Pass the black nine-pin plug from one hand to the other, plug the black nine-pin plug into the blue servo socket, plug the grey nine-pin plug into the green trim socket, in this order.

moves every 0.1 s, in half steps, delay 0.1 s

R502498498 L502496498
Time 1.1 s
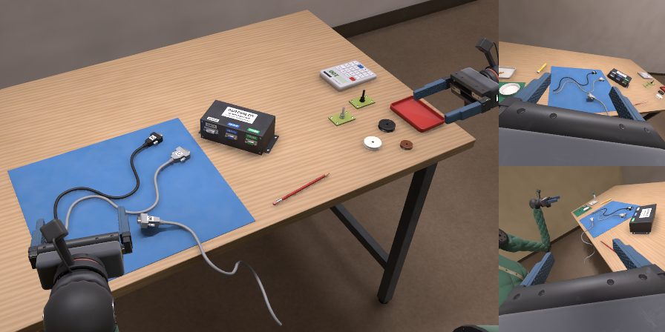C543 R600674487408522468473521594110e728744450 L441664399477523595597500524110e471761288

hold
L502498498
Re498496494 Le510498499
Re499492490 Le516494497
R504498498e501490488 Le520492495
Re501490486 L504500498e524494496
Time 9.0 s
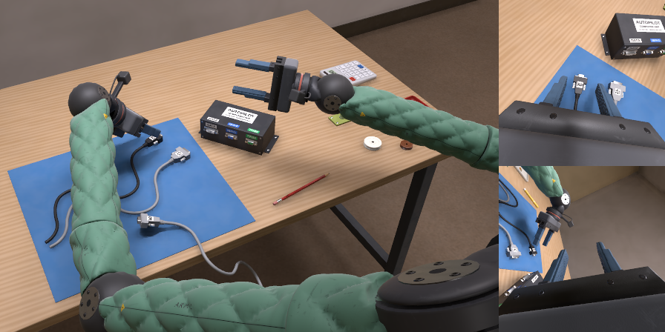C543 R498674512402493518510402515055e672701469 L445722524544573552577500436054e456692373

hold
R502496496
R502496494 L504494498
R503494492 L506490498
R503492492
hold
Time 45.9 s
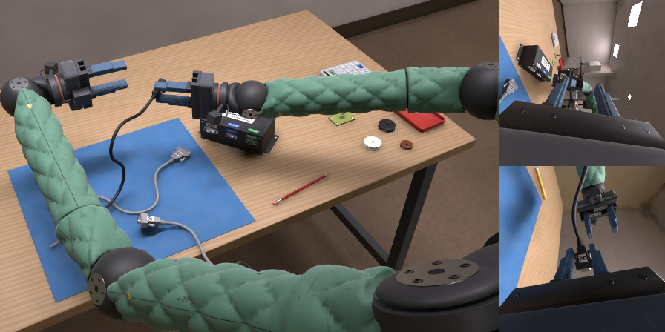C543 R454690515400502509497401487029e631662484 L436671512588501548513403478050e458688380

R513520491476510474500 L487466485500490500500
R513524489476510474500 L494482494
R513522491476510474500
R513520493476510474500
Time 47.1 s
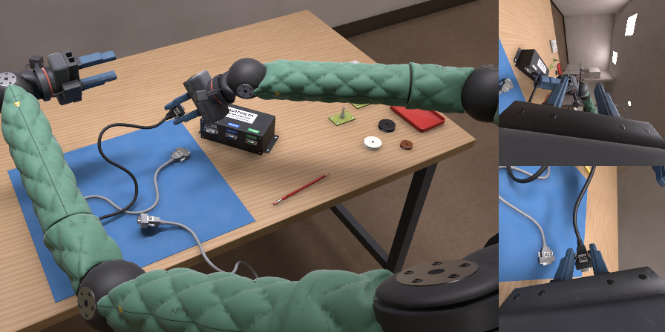C543 R461704514423562513448426543029e629661484 L434667511586501551514403478050e456688377

R518518493476512474500
R518516493476512474500
R516516493476512474500
R517518491476510474500
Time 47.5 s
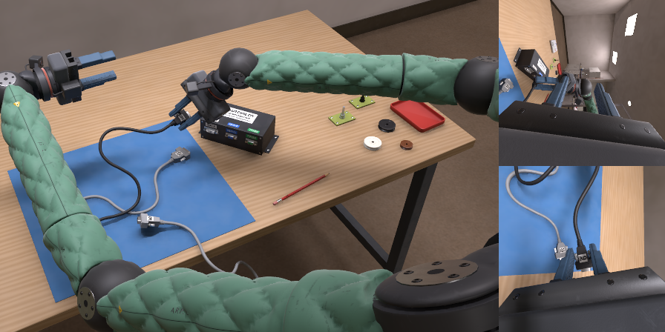C543 R465709513437577506440446559029e624657484 L434667510586501551514403478050e456688377

R519516491476510474500
R518514493476510474500
R518514493476510474500
R519514491478510474500
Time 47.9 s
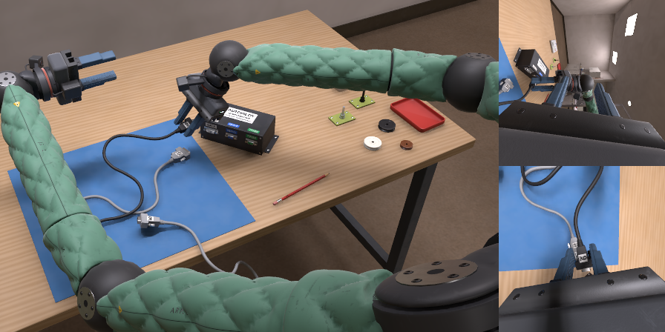C543 R468713512453588495437470572029e617654482 L434667510586501551514403478050e456688377

R519514491478510474500
R521514489478508474500
R525512490481502479500
R533512490487490485500
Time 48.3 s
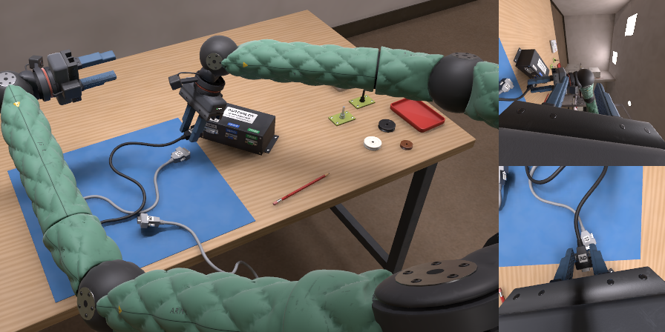C543 R472717510469593482437494577029e610653479 L434667510586501551514403478050e456688377

R539512491493480489500
R545514489496472494500
R549514489498468498500
R551514491500466500500
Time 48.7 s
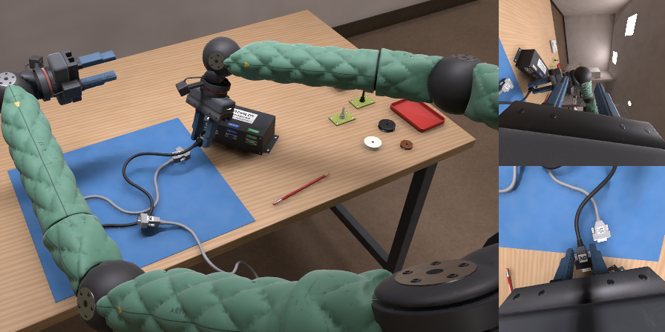C543 R481721508478594474424500564029e613655480 L434667510586501551514403478050e456688377

R547514493500466500500
R540514499500470500500
R534516506500474500500
R523514512500480500500
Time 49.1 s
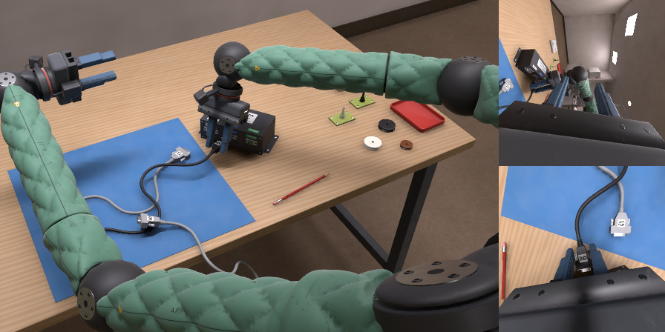C543 R489725508484594470411499546029e617657481 L434667510586501551514403478050e456688377

R515510515500486500500
R509506513500492500500
R508502507500496500500
R506500502500498500500
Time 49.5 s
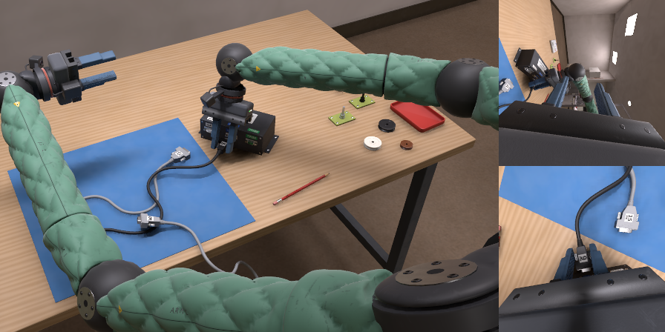C543 R491727511486594469408500539029e616657480 L434667511586501551514403478050e456688377

hold
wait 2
R504494500
R506494504
R508494505
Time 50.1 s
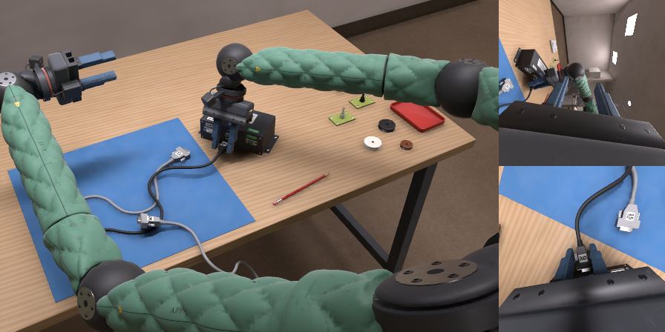C543 R491727511486594469408500539029e616657480 L434667510586501551514403478050e456688377

R508494505
hold
hold
hold
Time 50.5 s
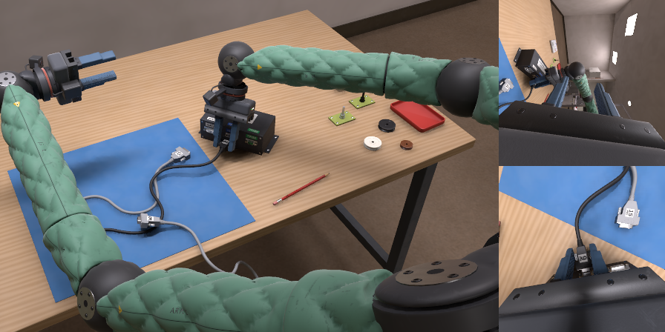C543 R492727512486594468408500539029e616657480 L434667510586501551514403478050e456688377

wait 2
R504496498500498500500
hold
R504496500
R506496504
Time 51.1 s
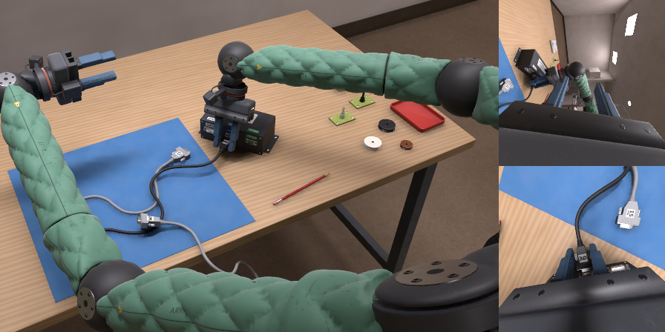C543 R492727512487594468408500538029e616657480 L434667510586501551514403478050e456688377

R506496506
R507496509
R509496513
R511498517
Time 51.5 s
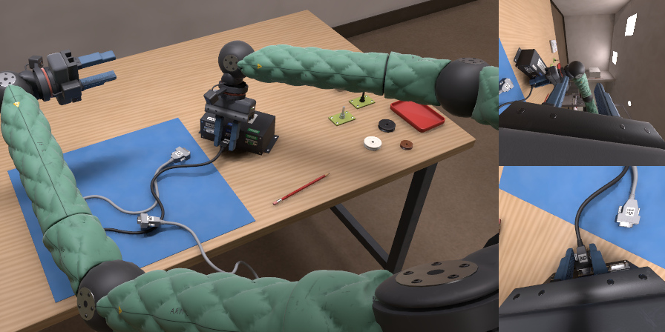C543 R492727513487594467408500538029e616657480 L434667510586501551514403478050e456688377

R509498515502500498500
R509498513
hold
L502496498
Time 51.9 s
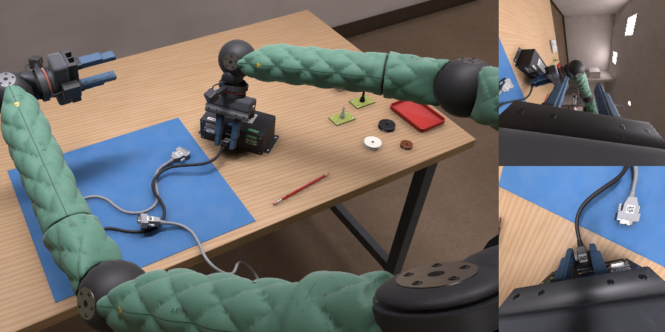C543 R492727514487594467408501538029e615656480 L434667511586501551514403478050e456688378

hold
L502496498
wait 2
R504496502
R502496496
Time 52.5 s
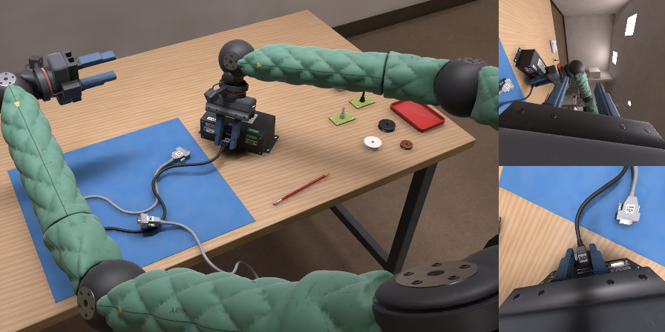C543 R492727514487594467408501538029e615656480 L434667511586501551514403478050e456688378

hold
R502496496
L504494496
hold
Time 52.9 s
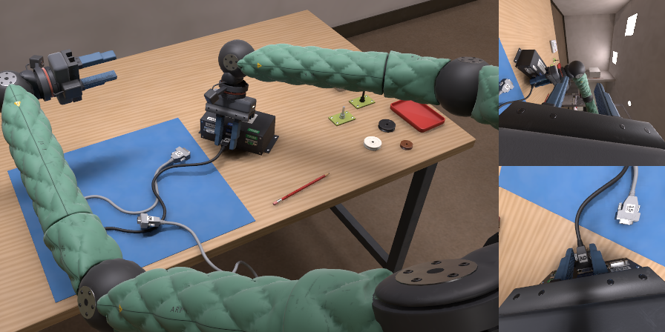C543 R492727514488594468408501538029e616656480 L434667511586501551514403478050e456688377

R502496496500500500513
L502496498
hold
hold
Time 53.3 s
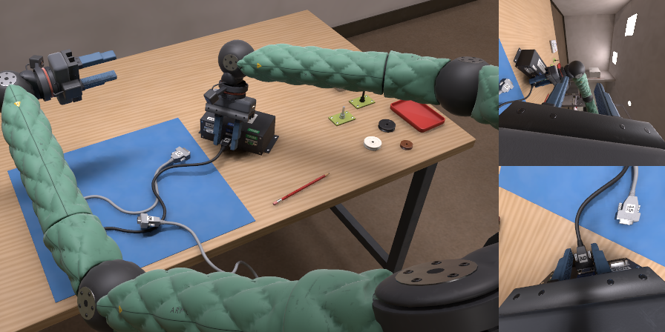C543 R492727514488594469408501538042e615656480 L434667511586501551514403478050e456688377

L504496496
R504490500 L502496494500498500500
R504480500 L499496488500494498504
R504464502 L497496478498490498500
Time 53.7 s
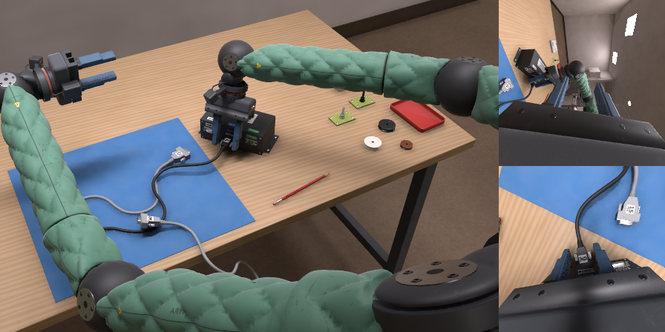C543 R492726514488594468408501538042e616655481 L434667510585501552514403478050e456689375

R504454502500502502512 L494498468498488498500
R500452496498506502500 L491496461498484498500
R495456482496510504500 L491496459496482496500
R484464463492516505500 L491498457496482496500
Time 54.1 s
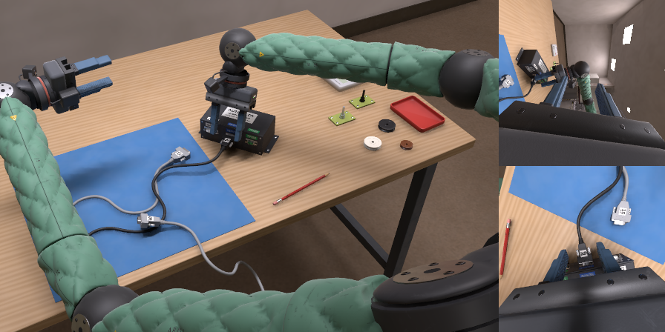C543 R492718514486594468409500541054e618652483 L432667503580500561515403482054e454696363

R477474450489524507500 L489498457496482496500e505528456
R470484438487528509500 L491500457496482496500
R469486432485532509500 L491498457496482496500
R467486430485532509500 L491496457498482496500
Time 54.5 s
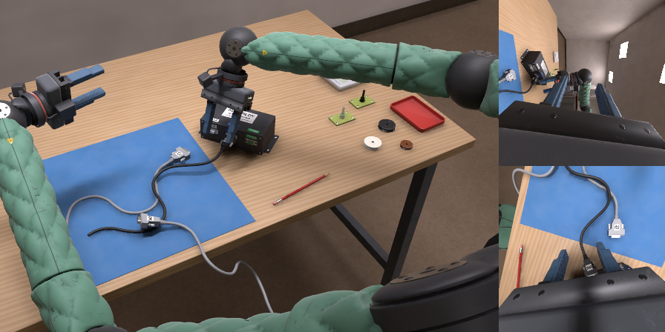C543 R486713503475590464418499557054e623656483 L429668494571500571514402487054e454702349

R467486432485532511500 L489498457498482496500
R467488430485530511500e497544484 L489498455496482496500
R467486432485532511500 L491498457496482496500
R465486429485532509500 L489498457496482496500
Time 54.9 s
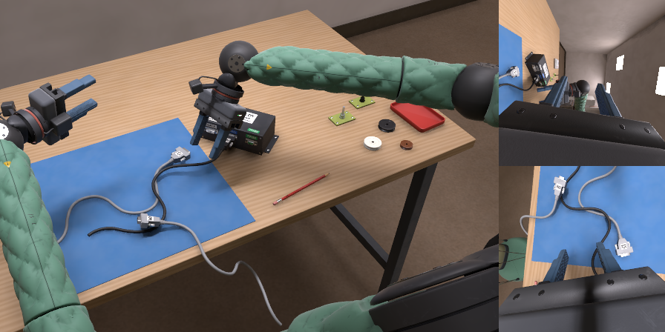C543 R478711486458583463435502576054e626664482 L426668484559500581512401492054e454706335

R467486432487532509500 L489498457496482496500
R465486429487532511500 L489498455496482496500
R468488434485532511500 L491500455496482496500
R468486434485530511500 L489498455498482496500
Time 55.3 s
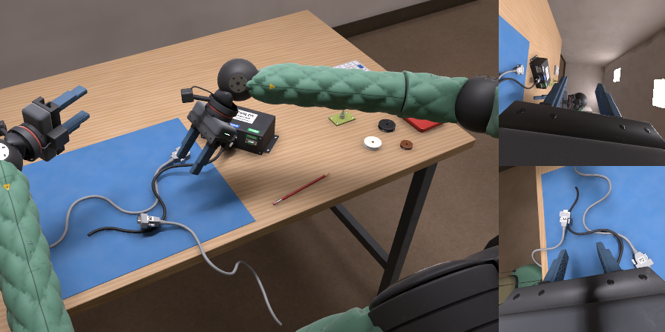C543 R471709474446577466453505588054e627669480 L424668476549501587510401496054e454708321

R468488434487530509500 L491498457498484496500
R468492438487530509500 L489500457496482496500e509506457
R468498444487526509500 L489498455496482496500
R473510456491518507500 L491500459496484496500
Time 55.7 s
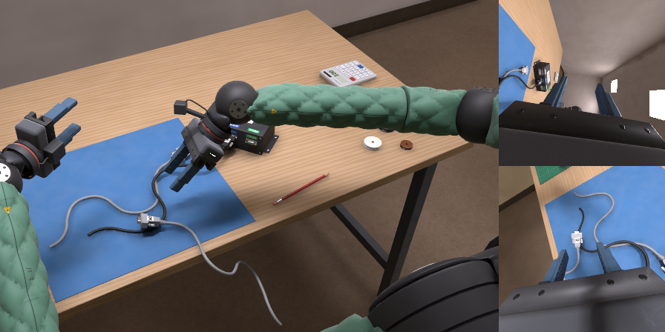C543 R463707460434570472472512595054e626674477 L421669467537502593507400499054e456709308

R474524466496512504500 L492500465496486498500
R479530483498506502500 L496498474498490498500
R485532489 L497496484500494500500
R490526495 L501496492500496500500
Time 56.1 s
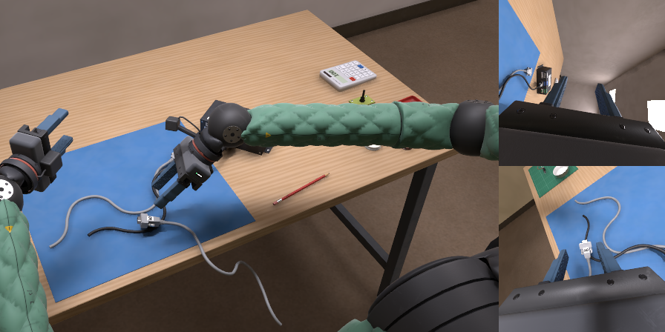C543 R458713454431568475479515597054e623679473 L419669461528503596505400502054e456708300

R496514498
R500504498
R502498498
hold
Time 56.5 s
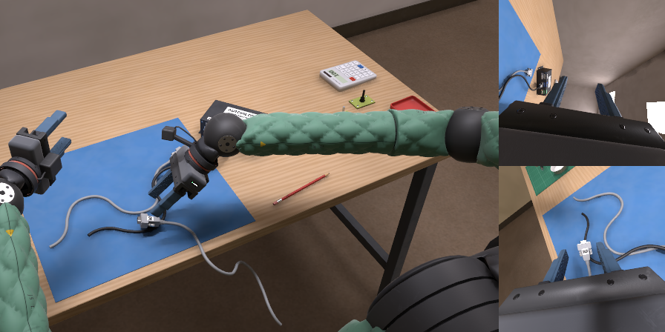C543 R456717454431567475479515597054e622680472 L418669460527503596505400502054e456708299

hold
hold
L502496498
R502496500
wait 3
R500500498
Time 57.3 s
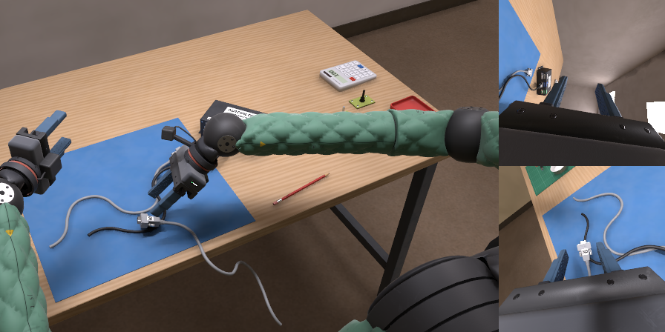C543 R456717454431567475479515597054e622680472 L418669460527503596505400502054e456708299

R494506496500502502494
R488516493
R485522491498500502500
R483524491
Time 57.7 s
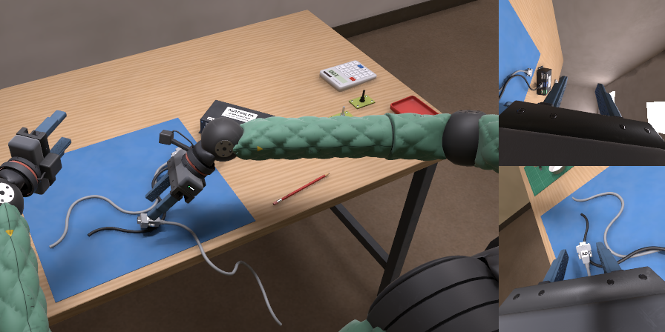C543 R454720453430567475480515597048e619682470 L418669460527503596505400502054e456708299

R482526493
R484520493
R488516493
R494508496
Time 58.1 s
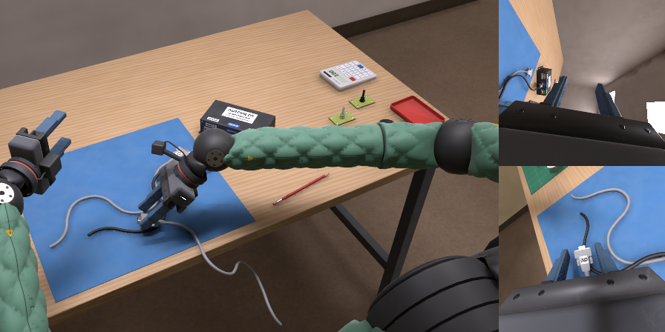C543 R450725452430566474480516597048e616684467 L418669460527503596505400502054e456708299

R498504498
hold
R502498498
R502496498500500500460
R502496498500500500460
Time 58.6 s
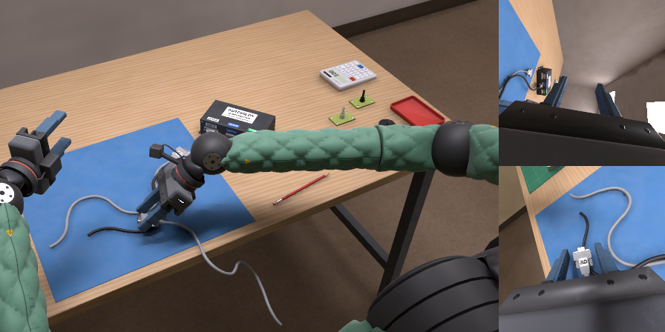C543 R449727452430566474480516597048e615684467 L418669460527503596505400502054e456708299

R504496498500500502460
R504496498500500502460
R502496498500500500490
R502496498500500500490
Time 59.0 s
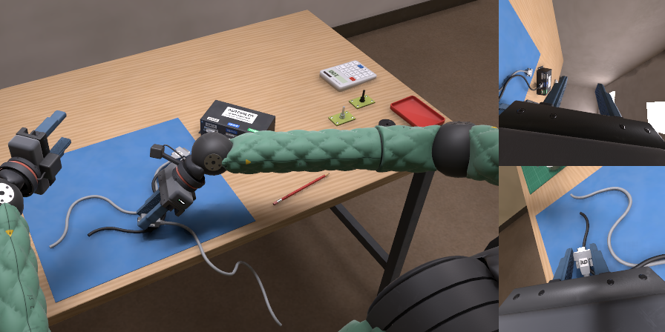C543 R449726452429566474479516597031e615685466 L418669460527503596505400502054e456708299

R502496498500500500490
hold
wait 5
R504486500498502500500
R504474502496504502500
